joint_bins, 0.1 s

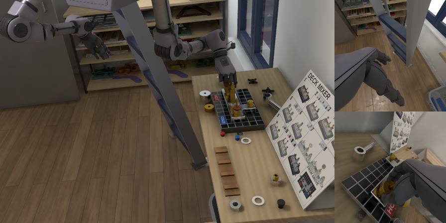R joints 7 -7 69 -36 -100 130, 366 -314 92, 1 0 -100, -59 -81 0, 37, tips 16 19 124, 23 71 125, 5 72 126, -12 43 56, -28 40 51. L joints -61 5 139 3 -49 58, 159 250 219, 9 -53 -84, -70 -63 32, 96, tips 15 12 123, 26 -105 124, 5 -106 125, -16 -106 122, -40 -102 103. Torso joints 734. Base. Camera -828 -941 867, 63 54 -56, 60 -80 -10

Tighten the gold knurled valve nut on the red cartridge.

130 129 126 131 126 135 57 129 137 123 128 124 126 128 123 126 128 127 129 128 128 128 128 128 128 128 128 128 255 128 128 128 128 128 128 128 128 128 128 128 128 128 128 128 128 128 128 128
